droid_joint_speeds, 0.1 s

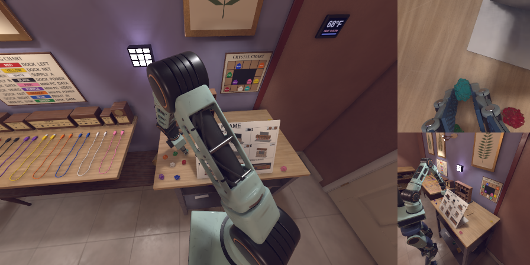R joints -42 44 -6 106 -19 31 105, 455 239 24, 15 -19 -97, -77 -63 0, 23. Torso joints 421. Base. Camera -2 137 705, 67 2 -74, 3 -100 0

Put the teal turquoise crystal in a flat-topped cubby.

[0.06, -0.20, 0.02, 0.04, 0.02, 0.14, -0.10, 0.93, 0.001, 0.000, 0.000, 0.00]
